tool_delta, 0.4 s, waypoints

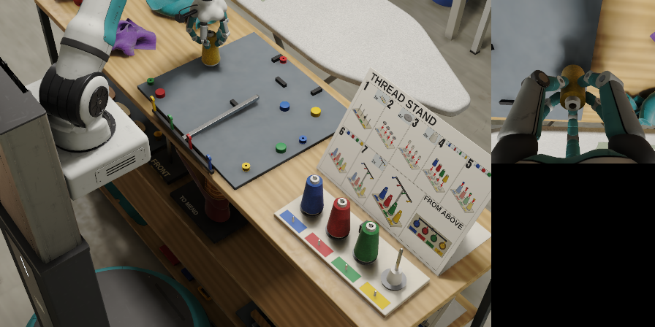R -108 1320 1688, 0 100 0, 24 0 97, 35, tips 0 -25 146, 25 -8 146, 14 20 145, -16 21 146, -24 -8 145. Base. Camera 2259, 0 74 67, 100 0 0

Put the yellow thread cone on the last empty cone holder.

R461458464500500500485t500511495i485506492m491488493r510486492l514504493 B500500500
